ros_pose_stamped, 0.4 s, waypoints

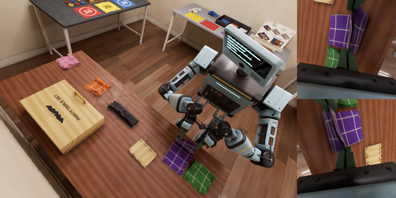R 525 -42 122, 43 21 -88, 90 2 44, 2. L 513 66 122, 43 -21 -88, -90 -1 -44, 2. Base. Camera 1114 -42 1005, -57 -30 -76, -64 75 19
right_pose: {position: {x: 0.5254, y: -0.0419, z: 0.1225}, orientation: {x: 0.663, y: 0.708, z: 0.228, w: 0.089}}
right_gripper: {position: 0.0022}
left_pose: {position: {x: 0.5135, y: 0.0662, z: 0.1222}, orientation: {x: -0.671, y: 0.699, z: -0.231, w: 0.087}}
left_gripper: {position: 0.0023}
base: {forward: 0.0000, left: 0.0000, turn_left: 0.000}

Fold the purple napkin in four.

right_pose: {position: {x: 0.4958, y: -0.0492, z: 0.1219}, orientation: {x: 0.663, y: 0.707, z: 0.227, w: 0.088}}
right_gripper: {position: 0.0000}
left_pose: {position: {x: 0.4846, y: 0.0584, z: 0.1226}, orientation: {x: -0.671, y: 0.699, z: -0.230, w: 0.087}}
left_gripper: {position: 0.0000}
base: {forward: 0.0268, left: 0.0063, turn_left: 0.000}
